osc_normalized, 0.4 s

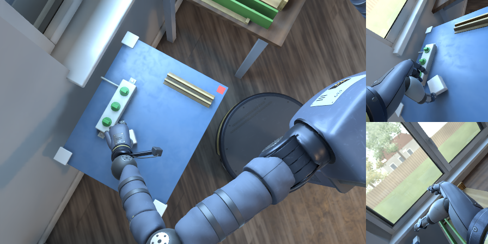R 526 -138 328, 45 89 -10, 89 -44 13, 96, tips 15 -12 123, 21 106 124, 4 106 125, -13 107 122, -28 104 102. L 393 518 67, 2 7 -100, -94 35 0, 40, tips 15 -9 124, 15 -84 125, 7 -44 74, -10 -41 66, -22 -39 59. Base. Camera 228 411 1210, 8 -7 -99, -60 -80 1

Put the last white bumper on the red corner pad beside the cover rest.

[0.000, 0.000, 0.000, 0.000, 0.000, 0.000, -1.00, 0.000, 0.000, 0.000, 0.000, 0.000, 0.000, 0.000, 0.000, 0.000, 0.000, 0.000, 0.000, 0.000, 0.000, 0.000, -0.001, -0.002, -0.017, 0.010, -0.007, -0.009, 0.17, 0.000, 0.000, 0.000, 0.000, 0.000, 0.000, 0.000, 0.000, 0.000, 0.000, 0.000, 0.000, 0.000, 0.000, 0.000, 0.000, 0.000, 0.000]
